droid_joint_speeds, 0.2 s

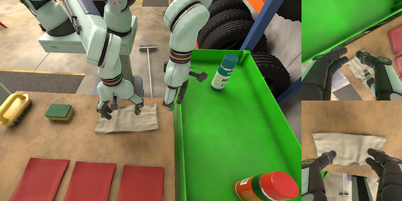R joints -57 85 -39 45 2 85 93, 575 290 863, 0 0 -100, 12 -99 0, 89, tips 0 -57 177, 15 55 178, -15 55 178. L joints 75 48 77 104 132 -83 23, 551 484 913, 14 0 -99, 91 -41 13, 23, tips 0 23 177, 15 -22 178, -15 -22 178. Torso joints 492. Camera 872 433 1345, -60 -6 -80, -8 100 -2

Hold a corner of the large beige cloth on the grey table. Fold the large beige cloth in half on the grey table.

[0.01, 0.00, 0.00, 0.00, 0.00, 0.00, 0.00, 0.41, 0.000, 0.000, 0.000, 0.000, 0.000, 0.000, 0.000, 0.000, 0.000, 0.00, 0.00, 0.00, 0.00, 0.00, 0.00, 0.00, 0.85, 0.000, 0.000, 0.000, 0.000, 0.000, 0.000, 0.000, 0.000, 0.000, 0.000]
